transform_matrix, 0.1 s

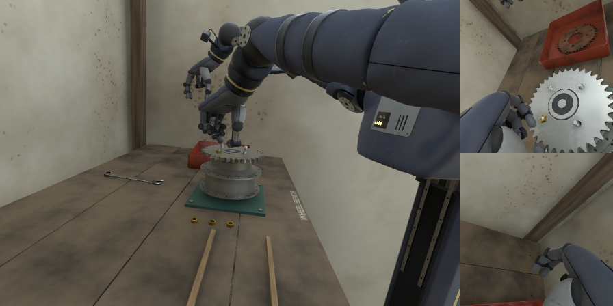R 595 -337 241, 0 0 -100, 80 -60 0, 61, tips 15 9 124, 24 84 125, 6 85 125, -10 40 66, -21 39 59. L 524 21 140, 1 0 -100, -48 88 0, 12, tips 17 -28 107, 18 -66 108, 6 -44 74, -10 -40 66, -21 -39 60. Base. Camera 572 515 246, -12 -96 -23, -99 11 8
right matrix: 0.602 0.799 0.000 0.595 0.799 -0.602 0.003 -0.337 0.002 -0.002 -1.000 0.241; gripper: 0.061; thumb: 0.015 0.009 0.124; index: 0.024 0.084 0.125; middle: 0.006 0.085 0.125; ring: -0.010 0.040 0.066; little: -0.021 0.039 0.059
left matrix: -0.877 -0.481 0.005 0.524 -0.481 0.877 0.000 0.021 -0.004 -0.002 -1.000 0.140; gripper: 0.012; thumb: 0.017 -0.028 0.107; index: 0.018 -0.066 0.108; middle: 0.006 -0.044 0.074; ring: -0.010 -0.040 0.066; little: -0.021 -0.039 0.060
base: 0.000 0.000 0.000

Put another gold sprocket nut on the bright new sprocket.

right matrix: 0.602 0.799 0.000 0.595 0.799 -0.602 0.001 -0.336 0.001 -0.001 -1.000 0.241; gripper: 0.060; index: 0.023 0.085 0.125; little: -0.021 0.039 0.060
left matrix: -0.831 -0.556 0.005 0.514 -0.556 0.831 0.001 0.062 -0.004 -0.002 -1.000 0.132; middle: 0.006 -0.044 0.073; ring: -0.010 -0.039 0.065
